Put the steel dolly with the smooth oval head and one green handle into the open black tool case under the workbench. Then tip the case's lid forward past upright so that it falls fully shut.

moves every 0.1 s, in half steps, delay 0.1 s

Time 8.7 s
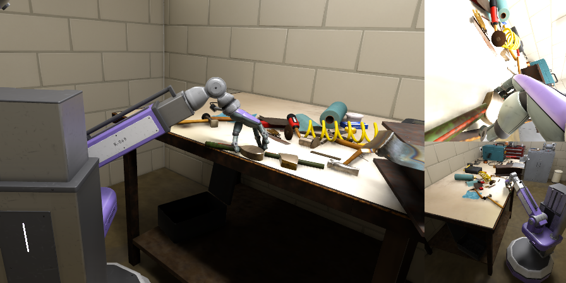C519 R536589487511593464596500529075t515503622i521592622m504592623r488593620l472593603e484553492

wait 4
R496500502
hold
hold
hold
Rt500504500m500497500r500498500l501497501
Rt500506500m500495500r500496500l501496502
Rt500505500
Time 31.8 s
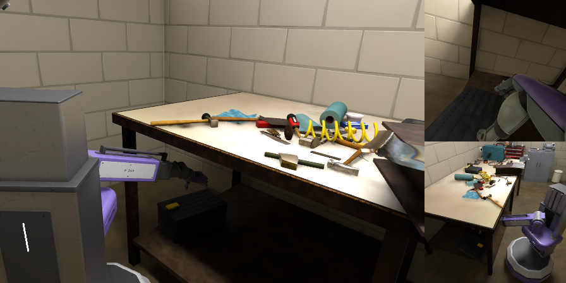C519 R486692619489588546584484551088t515496622i521599621m504600623r487598620l472597601e455646561

hold
hold
R500500500
hold
hold
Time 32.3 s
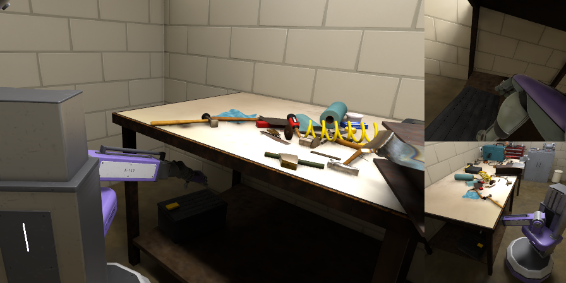C519 R486691617490588546585483551089t515495622i521599621m504600623r487600620l471598600e454645559

hold
R500500500
hold
hold
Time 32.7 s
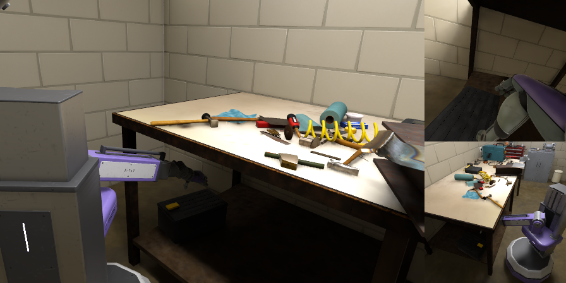C519 R486691617490588546585483551089t515495622i521599621m504600623r487600620l471598600e454645559

hold
hold
hold
hold
hold
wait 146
done
